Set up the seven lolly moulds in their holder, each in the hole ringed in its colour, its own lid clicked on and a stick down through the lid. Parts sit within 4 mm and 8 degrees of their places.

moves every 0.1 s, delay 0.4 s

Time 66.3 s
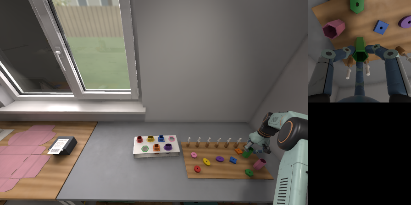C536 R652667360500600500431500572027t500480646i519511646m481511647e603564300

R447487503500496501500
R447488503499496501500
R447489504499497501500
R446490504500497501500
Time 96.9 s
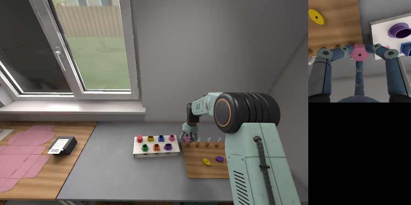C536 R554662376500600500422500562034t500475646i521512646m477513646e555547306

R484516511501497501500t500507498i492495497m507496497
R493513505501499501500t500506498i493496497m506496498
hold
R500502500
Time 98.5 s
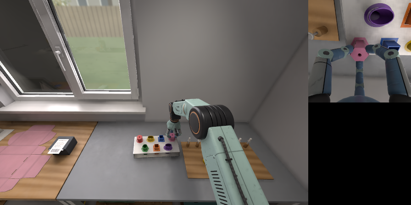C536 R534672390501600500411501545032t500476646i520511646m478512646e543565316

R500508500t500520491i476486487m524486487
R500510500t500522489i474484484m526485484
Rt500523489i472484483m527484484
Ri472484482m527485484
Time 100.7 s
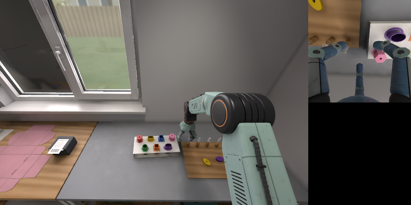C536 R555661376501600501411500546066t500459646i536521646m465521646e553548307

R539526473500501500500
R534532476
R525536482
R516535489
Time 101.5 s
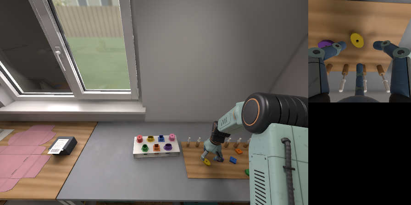C536 R587680354500600500412499548066t500459646i536521646m465521646e572546303

hold
hold
R500503500t500504500i496498500m503498500
R500507501
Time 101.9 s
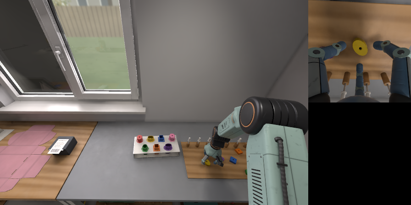C536 R589686353500600500412500548066t500459646i536521646m465521646e574552307

R501511501t500504500i496498500m503498500
R500513500t500504500i496498500m503498500
R500511500t500504500i496498500m503498500
R500507500t500504500i496498500m503498500
Rt500504500i496498500m503498500
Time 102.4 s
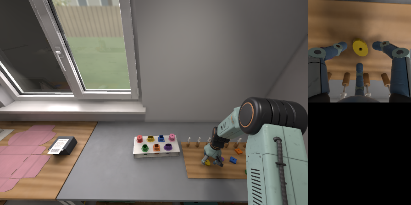C536 R589688353500600500412500548061t500462646i533520646m466519646e574553307

R500501500t500504500i496497500m503498500
Rt500504500m503498500
Rt500504500i496498500m503498500
Rt500504500i496498500m503499500
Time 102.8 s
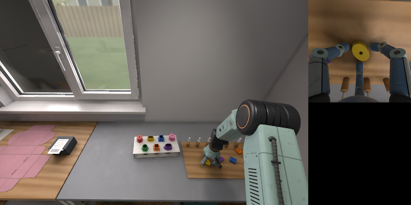C536 R589692353500600500412500548052t500467646i529517646m470517646e575556309

Rt500504500i496498500m503499500
Rt500504500i496497500m498501501
Rt500501500i498498499m501499500
R500499500t500504498i494496497m506496498
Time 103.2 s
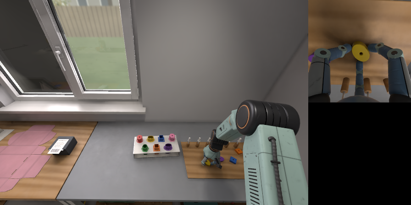C536 R589692353500600500412500548043t500472646i525514646m473515646e575556309

R498495501500499500500t500506497i492495496m509495497
R494491502t500505498i494496497m506497498
R486485505500498500500
R476481509500496500500
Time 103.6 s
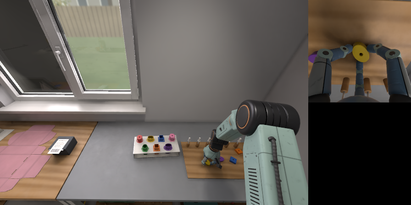C536 R589692353500600500412500548039t500474647i522514647m474515646e575556309

R466478513500491500500i493495497m506498498
R460478516500487500500
R457478517499485500500
R456480517499484501500t500505498
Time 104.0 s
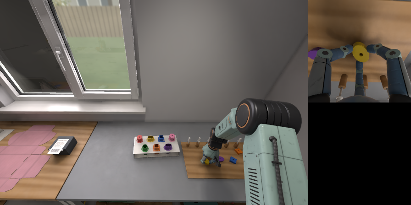C536 R586688354500600500411500546037t500475646i522513646m475513646e572553308

R455482518500483501500i492495497m507497498
R454483518500483501500t500506498
R453484518500484500500i492494497
R453485518500484500500
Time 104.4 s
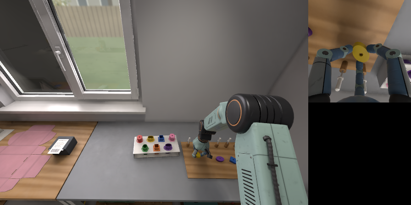C536 R570679361501600500405501530037t500475646i522513646m476514646e562549307

R453486518500483501500
R453487518500483501500i491494497m508497498
R453489518500484501500t500506498i490494496
R452489519501484501500
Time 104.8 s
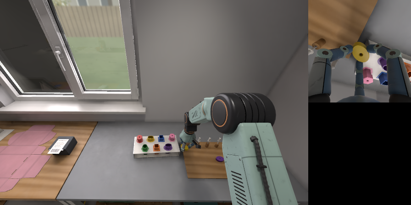C536 R550671368501600500400501506036t500475646i522513646m476514646e551548307

R452492519501484500500m507496497
R452493519500483500500
R453497518500484501500
R454501518500486501500
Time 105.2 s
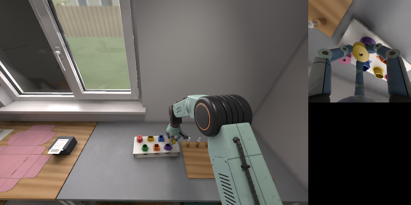C536 R529665376500600500402500480036t500475646i522513646m476514646e541551308

R462508515500491501500
R470513511501495501500
R483514507501497500500
R493512503
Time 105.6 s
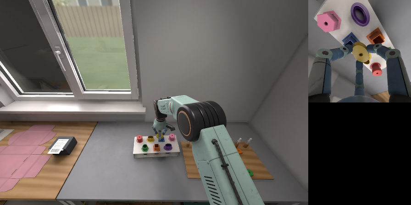C536 R508662384500600500410500457036t500475646i522513646m476513646e531559311

R498507501
hold
hold
R501502499502497502500
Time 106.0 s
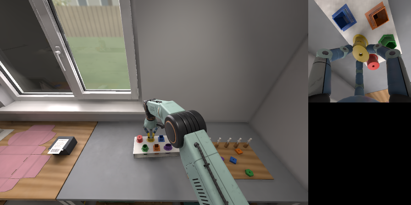C536 R495666389500600500414500448036t500475646i522513646m476513646e524571314

R501504499502494502500
R501505499501495501500
R500506500
R500507500
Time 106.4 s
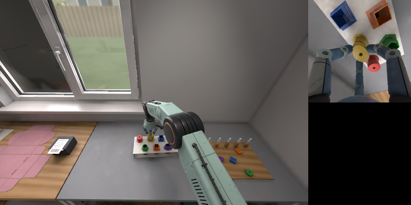C536 R494668389500600500415500448036t500475646i522513646m476513646e523572315

R500506500
R500505500
R500504501i491493496m507498498
hold
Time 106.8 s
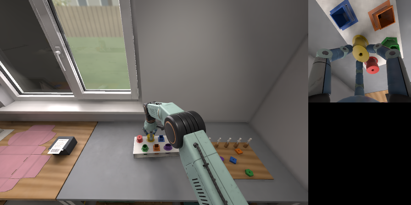C536 R494670389498600502418500443036t500475646i522513646m476513646e524571314

R500501500
hold
hold
Rt501509497i488492495m510495497
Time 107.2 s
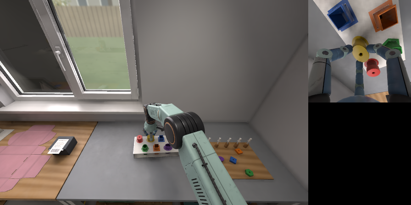C536 R494673389498600502418500443036t500475646i522512646m476513646e524573315

R500502500t501516493i480488489m518490491
R500503500t501520491i475485485m523488488
R500505500t501519491i474485485m523488488
R500507500t501518491
R500508500500500501500
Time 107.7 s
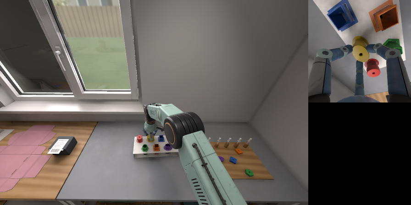C536 R494673389498600502418500443035t500476646i522512646m477513646e524573315

R500509500t501518492i475485486
R500508500500500500500
hold
Rt501517492m523491489
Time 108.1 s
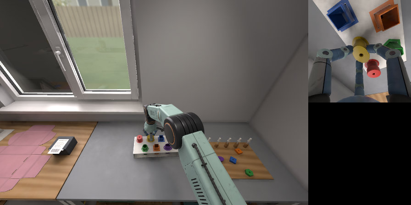C536 R494674390498600502418500443033t500477645i522512645m477512645e523573316

hold
Rt501513495i481488491m518493493
R499505500t500505498i493496497m506497498
R499503500t500499500i501500500m499500500
R500500500t500497500i502501500m497501500
R500496499t500495500i503502500m496502500
R501491499t500485501i512507501m488508501
R503487499t500485501i511507501
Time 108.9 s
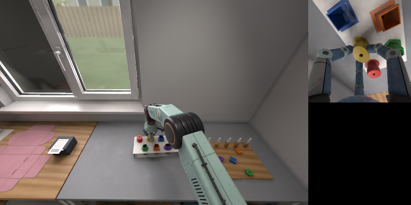C536 R494674390498600503418500443034t500477645i523513645m477512645e524573316

R511481498500502500500t500490501m493505501
R520477495500504500500i503502500
R533477491500507500500
R543482488499510500500m500501500
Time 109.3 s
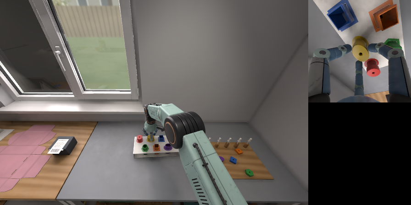C536 R494672389498600502418500443047t500469645i528515646m471515645e524572315

R549487487499513500500
R549492486499515500500
R550496486499516500500
R550499486499515499500
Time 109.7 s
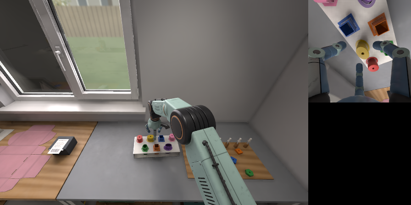C536 R503663387498600503415500448066t500459646i535520646m464520646e529561312

R551501486499515499500
R551503487499515500500
R550505487499515500500
R550506486499516499500
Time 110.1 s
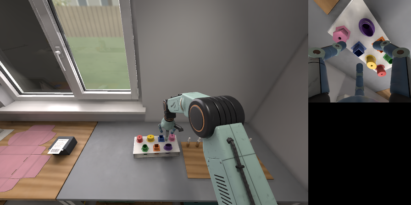C536 R525659381497600503406499467066t500459646i535520646m465520646e540550307

R550507486499516499500
R550508486499515499500
R550510486499515499500
R549511487499515500500
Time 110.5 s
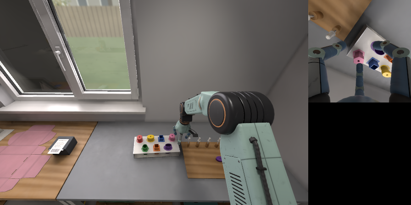C536 R547660375498600502401498490066t500459646i535520646m465520646e551545305

R549512487499515500500
R549514487499515499500
R549516487500516499500
R547518487500515499500
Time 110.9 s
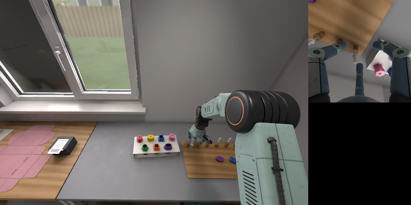C536 R569664369499600502401499513066t500459646i535520646m465520646e561544303

R546520487499514499500
R543523488499512499500
R536524490500509499500
R527524493500505499500
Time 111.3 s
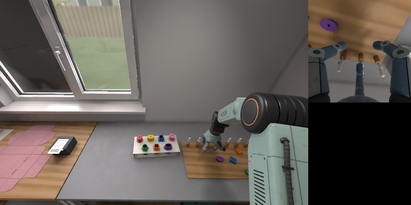C536 R590670363499600501407499536066t500459646i535520646m465520646e573547304

R516520495
R507514498500501500500
R502507500
hold
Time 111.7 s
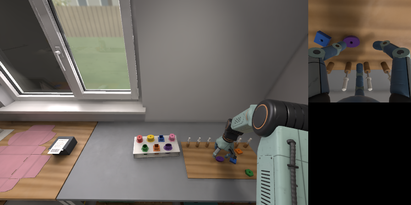C536 R607678359499600500414499551066t500459646i535520646m465520646e583554305

hold
hold
R500503500t500504500i496498500m504498500
R500507500
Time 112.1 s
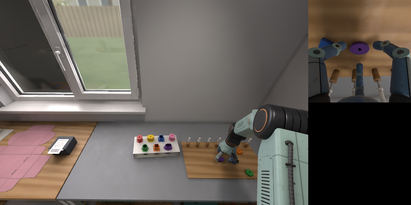C536 R613686357499600500416499554066t500459646i535520646m465520646e587559306

R500511500t500504500i496498500m504498500
R500512500t500504500i496498500m504498500
R500510499t500504500i496498500m504498500
R500506500t500504500i496498500m504498500
